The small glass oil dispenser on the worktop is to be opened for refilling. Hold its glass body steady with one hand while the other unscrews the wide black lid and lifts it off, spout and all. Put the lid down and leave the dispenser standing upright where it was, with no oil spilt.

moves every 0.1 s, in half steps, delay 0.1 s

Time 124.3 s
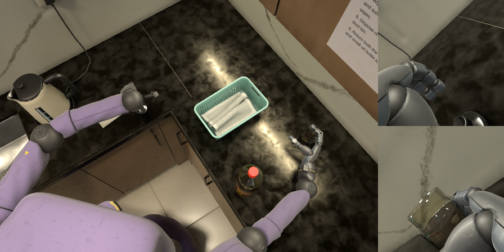C567 R587761344457505590590500543074t517495606i526585606m507585606e530742248 L428750383500600501552501414073t517504605i526416607m507416607e372702325

R522474443
R525468439
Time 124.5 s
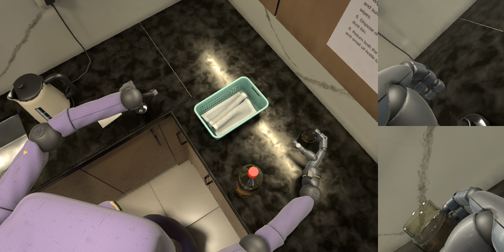C567 R590758338457505590590500543074t517495606i526585606m507585606e531743242 L428748383500600501552501414073t517504605i526416607m507416607e372701325

R525464439 L498498499
R522460443
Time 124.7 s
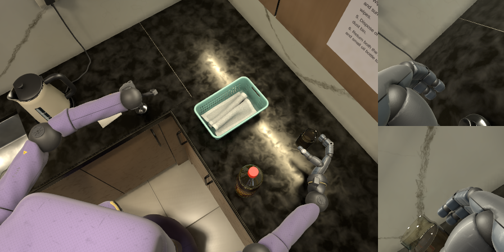C567 R593755331457505590590500543074t517495606i526585606m507585606e533743235 L428749383500600501552500414073t517504605i526416607m507416607e372701325

R516466455
R510476471e514488476
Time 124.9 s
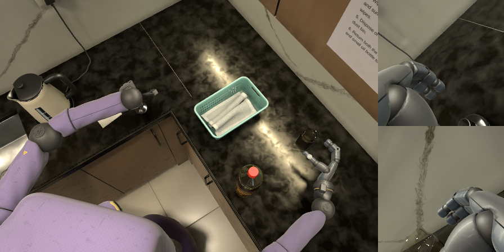C567 R595752326457505590590500543074t517495606i526585606m507585606e535742231 L428748383500600501552501414073t517504605i526416607m507416607e372701325

R503484485e510490490
hold
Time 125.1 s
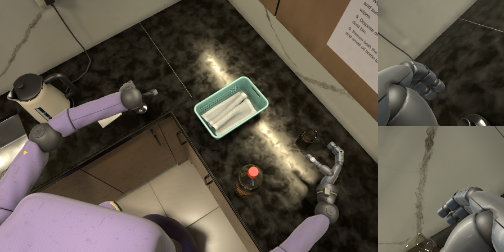C567 R596750325457505590590500543074t517495606i526585606m507585606e536741229 L428749383500600501552501414073t517504605i526416607m507416607e372701325

hold
hold
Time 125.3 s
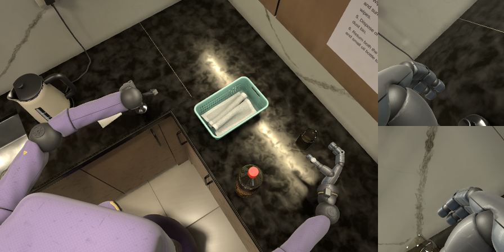C567 R596750324457505590590500543074t517495606i526585606m507585606e536741228 L428748383500600501552501414073t517504605i526416607m507416607e372701325

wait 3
L494496498
hold
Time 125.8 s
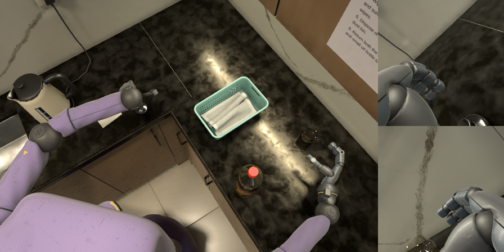C567 R596750324457505590590500543074t517495606i526585606m507585606e536741228 L428749383500600501552501414073t517504605i526416607m507416607e372701325

R494494498
hold
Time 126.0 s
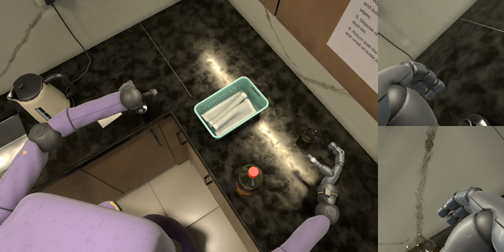C567 R595750325457505590590500543074t517495606i526585606m507585606e536741228 L428748383500600501552501414073t517504605i526416607m507416607e372701325

R498496496
hold
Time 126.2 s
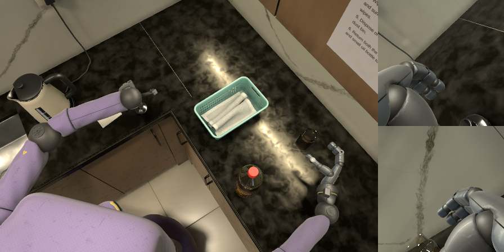C567 R595750324457505590590500543074t517495606i526585606m507585606e536741228 L428748383500600501552501414073t517504605i526416607m507416607e372701325

R497496498
hold
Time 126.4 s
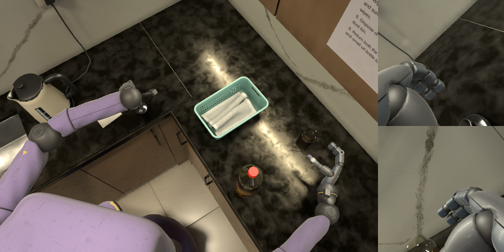C567 R596750324457505590590500543074t517495606i526585606m507585606e536741228 L428748383500600501552501414073t517504605i526416607m507416607e372701325

hold
hold
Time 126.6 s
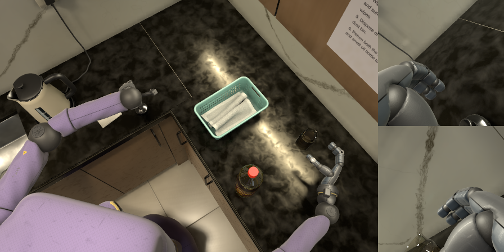C567 R595750324457505590590500543074t517495606i526585606m507585606e536741228 L428748383500600501552501414073t517504605i526416607m507416607e372701325

hold
hold
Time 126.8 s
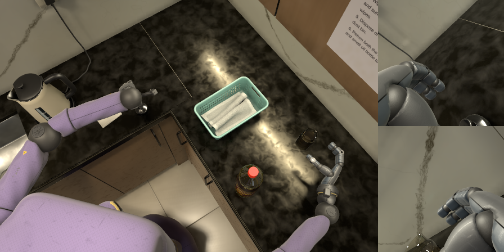C567 R595750324457505590590500543074t517495606i526585606m507585606e536741228 L428748383500600501552501414073t517504605i526416607m507416607e372701325

hold
hold
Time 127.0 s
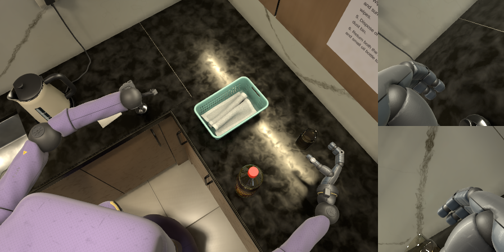C567 R595750324457505590590500543074t517495606i526585606m507585606e536741228 L428748383500600501552501414073t517504605i526416607m507416607e372701325

done
